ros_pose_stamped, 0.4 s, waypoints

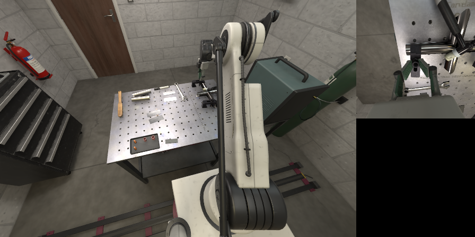R 853 -201 76, 0 0 -100, -99 -11 0, 19. Camera 52 183 671, 58 -14 -80, -23 -97 0
pose: {position: {x: 0.8530, y: -0.2013, z: 0.0761}, orientation: {x: 0.745, y: -0.667, z: -0.001, w: 0.001}}
gripper: {position: 0.0188}

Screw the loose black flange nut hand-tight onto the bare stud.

pose: {position: {x: 0.8531, y: -0.2014, z: 0.0750}, orientation: {x: 0.327, y: -0.945, z: -0.001, w: 0.000}}
gripper: {position: 0.0000}
